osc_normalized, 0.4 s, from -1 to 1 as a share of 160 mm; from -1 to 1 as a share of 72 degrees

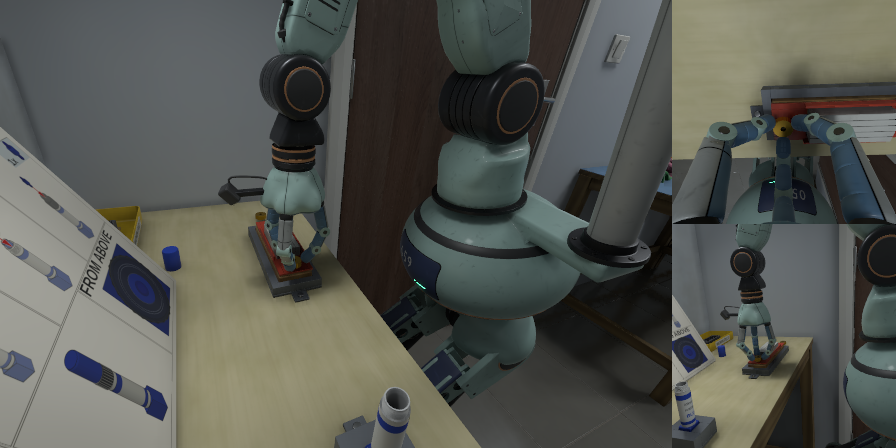R 288 36 54, 0 0 -100, -41 -91 0, 23, tips 0 -20 146, 16 9 147, -18 9 147. Base. Camera 360 469 337, -27 -85 -45, -96 27 7

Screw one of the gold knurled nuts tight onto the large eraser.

[-0.002, 0.000, 0.026, 0.005, 0.002, 0.645, 0.64, 0.000, 0.000, 0.000, 0.009, 0.005, 0.000, 0.000, 0.000, 0.000, 0.000, 0.000, 0.000]
